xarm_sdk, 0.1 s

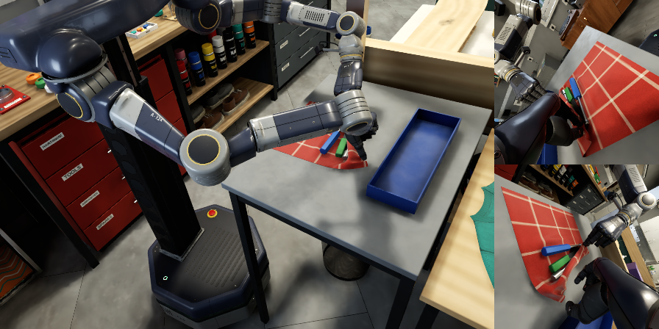R 588 114 51, 29 12 -95, -39 92 0, 22, tips 14 21 124, 15 72 126, 6 43 74, -9 40 66, -21 39 59. L 510 283 40, 32 -1 -95, 4 100 0, 0, tips 11 -39 125, 18 -52 126, 6 -45 64, -10 -42 57, -22 -42 51. Base. Camera 735 -605 691, -43 60 -68, 87 47 -13
right.set_servo_cartesian([587.7, 113.7, 50.6, 180.0, 18.3, -156.8])
right.set_gripper_position(196)
right.move_thumb(14.4, 20.8, 123.9)
right.move_index(15.1, 72.4, 125.7)
right.move_middle(6.3, 43.4, 74.3)
right.move_ring(-9.5, 39.8, 65.8)
right.move_little(-21.5, 39.5, 59.1)
left.set_servo_cartesian([509.7, 283.5, 40.4, 179.9, 18.5, 177.5])
left.set_gripper_position(0)
left.move_thumb(11.5, -38.9, 125.0)
left.move_index(17.8, -51.7, 125.8)
left.move_middle(6.5, -45.0, 63.5)
left.move_ring(-9.8, -42.2, 56.8)
left.move_little(-22.0, -42.0, 51.2)
base.move(0.0, 0.0, 0.0)

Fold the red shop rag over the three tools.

right.set_servo_cartesian([587.7, 113.3, 48.7, 180.0, 18.2, -155.8])
right.set_gripper_position(195)
right.move_thumb(14.6, 21.0, 123.9)
right.move_index(15.1, 72.4, 124.9)
right.move_middle(6.3, 43.5, 74.4)
right.move_little(-21.3, 39.5, 58.4)
left.set_servo_cartesian([509.6, 283.5, 40.4, 180.0, 18.4, 177.5])
left.move_thumb(15.6, -50.5, 121.6)
left.move_index(18.5, -42.3, 122.9)
left.move_middle(6.5, -44.7, 62.8)
left.move_ring(-9.9, -42.4, 56.8)
left.move_little(-21.6, -42.0, 51.2)
base.move(-0.1, 0.2, 0.0)
